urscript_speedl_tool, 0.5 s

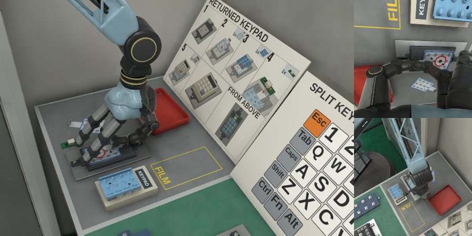R -93 636 669, -10 99 -6, -88 -12 -46, 0, tips 0 -13 158, 30 115 165, 0 9 160, -30 113 165. Camera 661, 3 64 77, 100 -5 0

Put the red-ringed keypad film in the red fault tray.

speedl(in_tool([-0.002, 0.043, -0.119, 0.00, -0.01, 0.03]), a=5)
rq_move(255)
set_thumb([0.000, 0.000, 0.000])
set_index([0.000, 0.006, -0.005])
set_middle([0.000, 0.000, 0.000])
set_ring([0.000, -0.002, 0.002])
